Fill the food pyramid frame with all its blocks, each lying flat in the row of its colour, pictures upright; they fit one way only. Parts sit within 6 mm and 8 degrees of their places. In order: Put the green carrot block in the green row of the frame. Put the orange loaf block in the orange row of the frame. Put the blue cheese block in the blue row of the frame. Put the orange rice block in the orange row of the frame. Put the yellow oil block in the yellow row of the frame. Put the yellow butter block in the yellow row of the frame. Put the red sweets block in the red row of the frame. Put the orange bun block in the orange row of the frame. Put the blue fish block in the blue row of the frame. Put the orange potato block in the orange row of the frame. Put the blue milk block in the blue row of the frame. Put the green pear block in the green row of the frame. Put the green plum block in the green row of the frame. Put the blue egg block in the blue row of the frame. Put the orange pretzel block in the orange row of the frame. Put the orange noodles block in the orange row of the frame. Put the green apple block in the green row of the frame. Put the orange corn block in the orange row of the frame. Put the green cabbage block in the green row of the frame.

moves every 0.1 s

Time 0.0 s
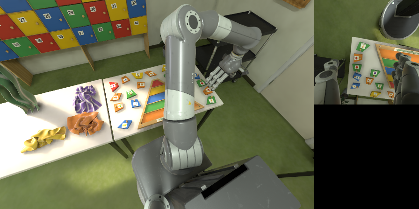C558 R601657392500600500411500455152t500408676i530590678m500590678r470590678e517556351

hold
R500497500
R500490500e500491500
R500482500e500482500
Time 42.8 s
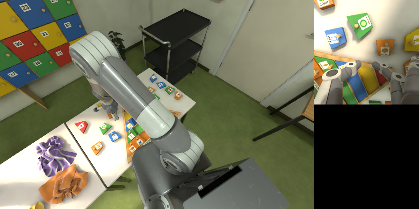C558 R422713361501600500468500595029t500473675i530622659m500525678r470622659e457560322

R464500536501547501500
R464500535501548501500
R465500535501548500500
R465500535501547500500
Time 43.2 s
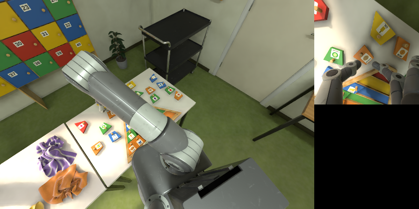C558 R406713377501600499541500591029t500473675i530622659m500525678r470622659e446573320

R467501533501543501500
R472504529501538501500
R481509519501526501500
R490514510501513501500
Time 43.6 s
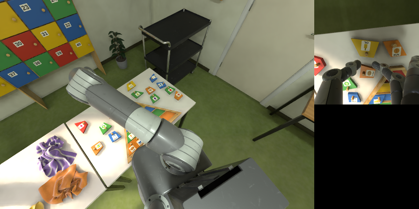C558 R395714388501600499582500558029t500473675i530622659m500525678r470622659e439590321

R497514505501505501500
R500511502
R500505500
hold
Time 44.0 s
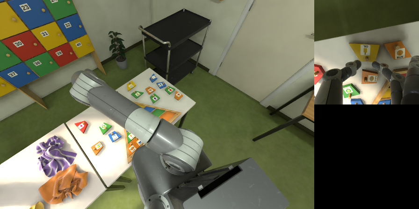C558 R393719390500600500586500551029t500473675i530622659m500525678r470622659e439594323

R501500500
hold
R500500500
hold
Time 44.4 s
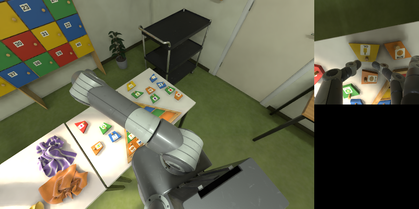C558 R393719390500600500586500551029t500473675i530622659m500525678r470622659e439594323

R500502500t500504500i500503498m500496500r500503498
R501507501
R501512501
R500515501t500504500m500496500
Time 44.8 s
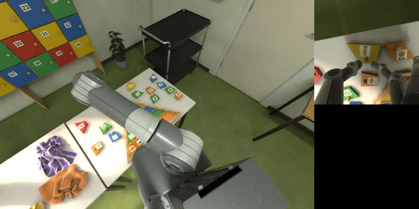C558 R393723390500600500586500551022t500476675i530624657m500522678r470624657e438596323

R500513501t500504501m500496501
R500509501
R500504501t500504500m500496500
Rt500505500m500494500
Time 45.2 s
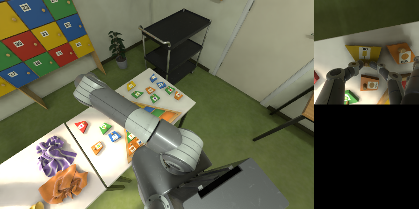C558 R393727391500600500586500551014t500480676i530625657m500517678r470625657e438599324

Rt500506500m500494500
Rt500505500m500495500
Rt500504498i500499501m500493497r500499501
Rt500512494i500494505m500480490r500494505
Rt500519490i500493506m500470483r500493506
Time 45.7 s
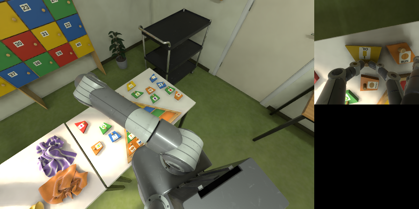C558 R393727391500600500586500551008t500483676i530623658m500514678r470623658e438599324

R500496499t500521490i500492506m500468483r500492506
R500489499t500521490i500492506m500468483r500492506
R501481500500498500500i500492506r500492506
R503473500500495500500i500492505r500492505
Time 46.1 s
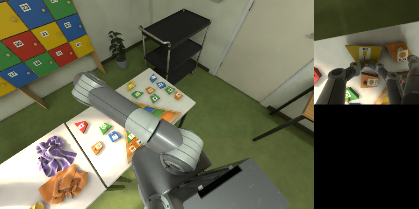C558 R393722390500600500585500552007t500484675i530613666m500513678r470613666e439596324

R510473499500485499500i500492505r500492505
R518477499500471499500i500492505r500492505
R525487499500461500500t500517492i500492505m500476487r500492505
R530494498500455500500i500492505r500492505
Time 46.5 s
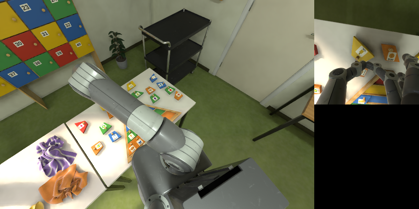C558 R401713390500600501558500581000t500488673i530604672m500505675r470604672e444583325

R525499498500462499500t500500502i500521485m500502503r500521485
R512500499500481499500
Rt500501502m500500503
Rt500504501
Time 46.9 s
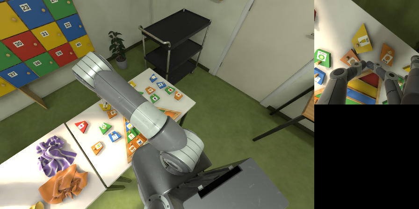C558 R407713389500600501526499596000t500487676i530622659m500508678r470622659e448578327

Rt500506498i500501499m500492497r500501499
R500500500500501500500t500507496i500498502m500488494r500498502
R498499499500504500500t500500497i500499501m500497496r500499501
R496499497500512500500t500489499i500500499m500511499r500500499
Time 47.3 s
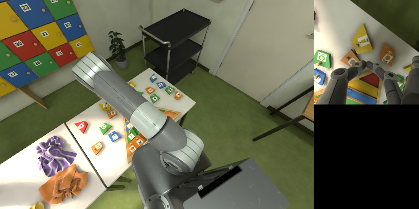C558 R407713389500600501529499596000t500488675i530623658m500507677r470623658e448578327

R491499495500526500500t500484501i500501499m500519501r500501499
R486498493500538500500t500486501i500504497r500504497
R482498492500545500500i500503497r500503497
R482500492500548500500i500503497r500503497
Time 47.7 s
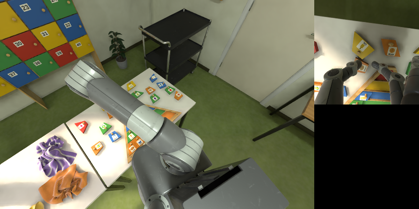C558 R401712387501600500574499568028t500474676i530623658m500525678r470623658e442581321

R483502492500545501500i500501499
R486505493500538501500
R491511496500525500500
R496516498500512500500
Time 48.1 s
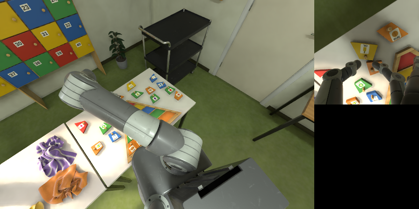C558 R395714384500600500598500517030t500472676i530625657m500526678r470625657e436588315

R499516499
R500511500
hold
R500501500
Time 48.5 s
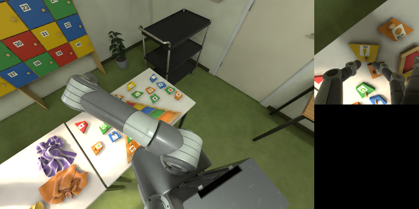C558 R395720383500600500599500514030t500472676i530625657m500526678r470625657e435591315

hold
R500500500500501500500
hold
hold
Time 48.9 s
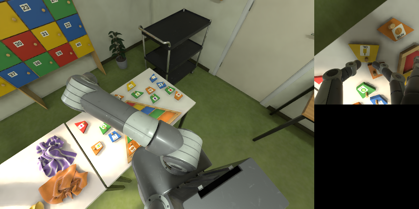C558 R395720383500600500599500513030t500472676i530625657m500526678r470625657e435592315

R501504500t500505500m500494500
R501510500
R500514499t500505500m500494500
R500514499t500505500m500494500
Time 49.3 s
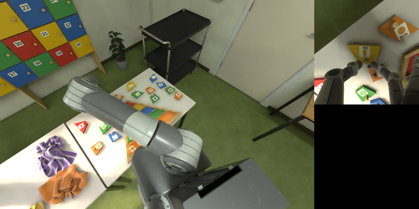C558 R395724383500600500599500513020t500477676i530625657m500520678r470625657e435594316

R501511500t500505500m500494500
R500506501t500505500m500494500
R500503501t500505500m500494499
Rt500505500m500499499
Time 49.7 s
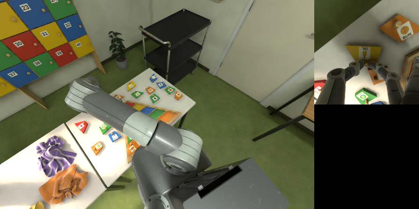C558 R395727383500600500599500513010t500482676i530625657m500515679r470625657e435596317

Rt500507497i500497502m500488495r500497502
Rt500514493i500493506m500476488r500493506
Rt500520490i500493506m500466482r500493506
Ri500492506r500492506
R500498500i500492506r500492506
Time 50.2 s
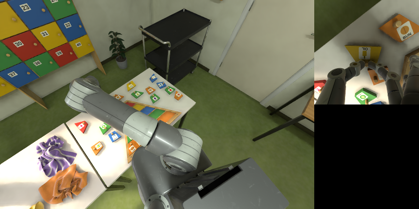C558 R395727383500600500599500513007t500483675i530617663m500513678r470617663e435597317

R500492500i500492506r500492506
R501485500500499500500i500492505r500492505
R502477500500496500500i500492505r500492505
R505472500500490500500i500492505r500492505
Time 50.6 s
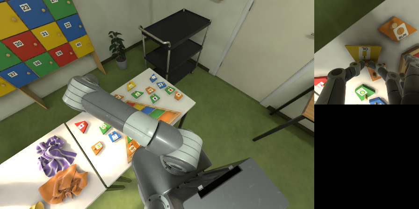C558 R395721383500600500599500516007t500483675i530607670m500513678r470607670e436592316

R513475500500478500500i500492505r500492505
R519482501500466500500i500492504r500492504
R524491501500457499500
R526497501500453499500
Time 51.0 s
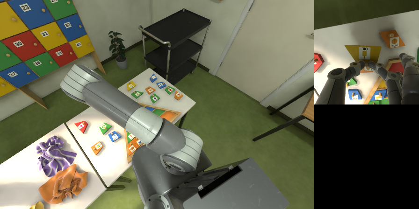C558 R403713384500600501580500560007t500483675i530598675m500513678r470598675e442580319

R527499501499452500500i500497501r500497501
R527499501499452500500
R527500501500452500500
R527500501500452499500
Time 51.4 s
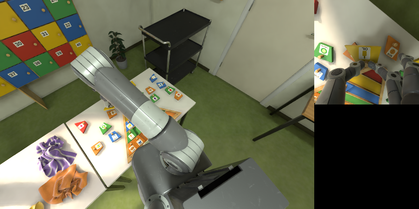C558 R413713384500600500527500596007t500483675i530595676m500513678r470595676e452571327

R527499501500452499500
R527499501500451500500
R527500501499451500500
R527500501499452500500
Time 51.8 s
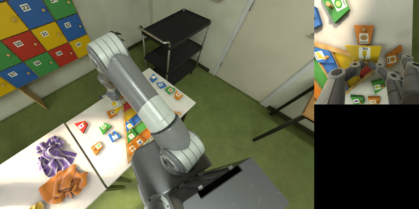C558 R426713385500600501446499584007t500483675i530595676m500513678r470595676e464566336

R527500501499452500500
R527499502500452500500
R528500502500452500500
R528500501499452500500
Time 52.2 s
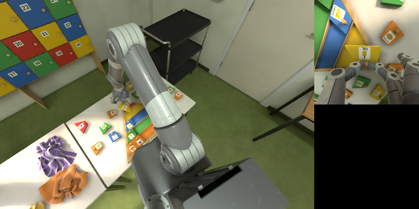C558 R438713385499600500403499525007t500483675i530595676m500513678r470595676e477562343

R527500501499451500500
R526500501499452501500
R525501501499456501500
R522504501500461500500
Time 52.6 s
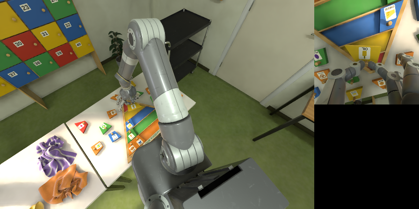C558 R449713385498600499408498461007t500483675i530595676m500513678r470595676e492561350

R514510501500474500500
R507516500500487500500
R503516500500495500500
R501512499
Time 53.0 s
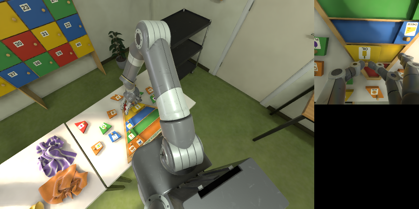C558 R454719386499600498427498432007t500483675i530595676m500513678r470595676e495565354

R500506500
R500502500
hold
hold
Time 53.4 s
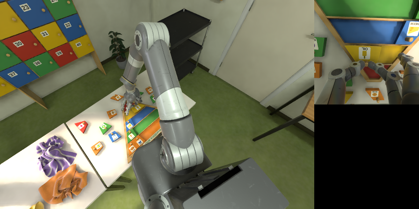C558 R454720386499600498426498432007t500483675i530595676m500513678r470595676e494566354

R500500500501499499500
R500500500502499498500
R499502500502499498500
R500504500
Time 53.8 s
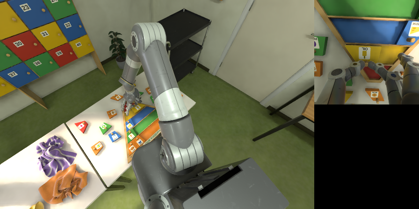C558 R454721386501600501427501431007t500483675i530595676m500513678r470595676e492566353

R501505501
R500505501
R500505500
R500505500
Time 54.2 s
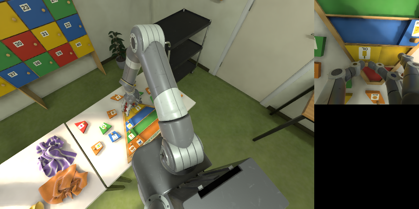C558 R454723386501600501428501431007t500483675i530595676m500513678r470595676e491568354

R501504501
hold
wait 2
Rt500512495m500480492
R500501500t500502499m500496499
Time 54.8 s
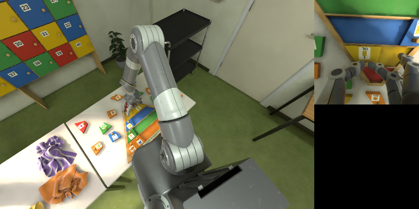C558 R455724386501600501427501431007t500483675i530595676m500513678r470595676e490569354

Rt500499500m500501500
R500500500t500498500m500502500
R500495500t500497500m500503500
R500488500t500494500i500505497m500507500r500505498
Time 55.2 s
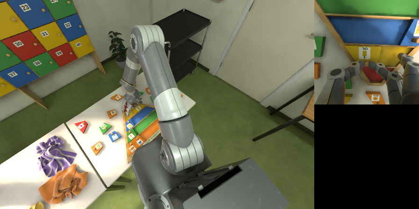C558 R455724386501600501428501431012t500481676i530595676m500516678r470595676e491568354

R499480504t500490500i500516491m500510500r500517491
R497476511t500493500i500517491m500508500r500520489
R493480526500500501500i500521487r500518488
R488485540501499501500i500515489r500514490
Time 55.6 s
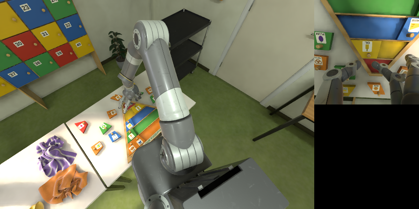C558 R453715392500600501428501431029t500473676i530613666m500525678r470614665e494564353

R485493550501499501500i500510492r500509492
R484498555501499502500i500506495r500506495
R484500556r500503497
R485500556502499502500
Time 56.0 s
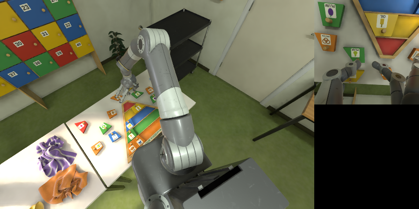C558 R446713415499600502429500430030t500472676i530625657m500525678r470624658e495576360

R484500553r500501499
R484500552502499502500
R485501546
R488503541502500501500
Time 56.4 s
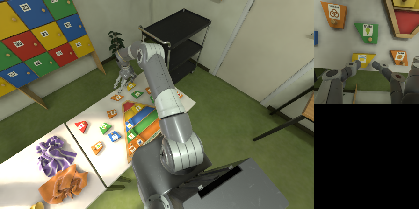C558 R439713437496600503430499429030t500472676i530625657m500525678r470625657e491594365

R490505534502500501500
R494510522
R497514512
R498514505
